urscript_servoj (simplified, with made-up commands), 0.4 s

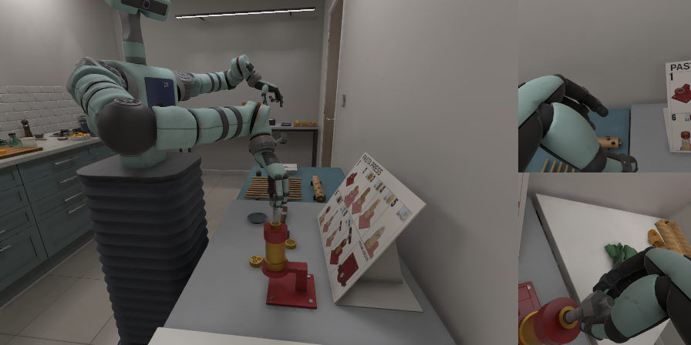R joints 55 58 -58 107 93 -135 165, 478 -299 255, -1 0 -100, 47 -88 0, 25, tips 12 20 105, 18 57 105, 3 57 106. L joints 65 80 -45 136 89 -95 142, 438 201 441, 24 -43 -87, -87 -50 0, 34, tips 13 -7 105, 13 -71 105, 5 -36 62. Torso joints 370. Base. Camera 509 -828 499, -12 94 -32, 99 13 -2
right: servoj([0.9639, 1.0086, -1.0082, 1.8671, 1.6223, -2.3614, 2.8777])
right: rq_move(177)
right: set_thumb([0.012, 0.020, 0.105])
right: set_index([0.018, 0.057, 0.105])
right: set_middle([0.003, 0.057, 0.106])
left: servoj([1.1410, 1.3944, -0.7936, 2.3663, 1.5476, -1.6583, 2.4762])
left: rq_move(147)
left: set_thumb([0.013, -0.007, 0.105])
left: set_index([0.013, -0.071, 0.105])
left: set_middle([0.005, -0.036, 0.062])
set_torso([0.370])
set_base([0.000, 0.000, 0.0000])

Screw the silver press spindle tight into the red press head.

right: servoj([0.8041, 1.1059, -0.8677, 1.9949, 1.2850, -1.9459, 2.1994])
right: rq_move(139)
right: set_thumb([0.013, 0.015, 0.105])
right: set_index([0.018, 0.063, 0.105])
right: set_middle([0.003, 0.065, 0.105])
left: servoj([1.1418, 1.3944, -0.7938, 2.3675, 1.5482, -1.6596, 2.4778])
set_base([0.000, 0.000, -0.0001])
